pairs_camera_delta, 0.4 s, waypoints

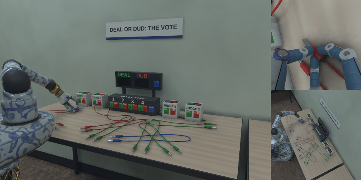R -424 143 1608, 64 72 26, -75 66 3, 11, tips 0 -14 144, 12 4 143, -13 4 143. Base. Camera 489, -2 -98 -21

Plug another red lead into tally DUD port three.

position x=+0 y=-12 z=-2 rotation rx=-0.1 ry=+0.0 rz=+0.1 grip=-11 thumb thumb_x=+0 thumb_y=+3 thumb_z=-1 index index_x=-7 index_y=-1 index_z=-3 middle middle_x=+9 middle_y=-1 middle_z=-3 | base forward=+0 left=+0 turn_left=+0.0
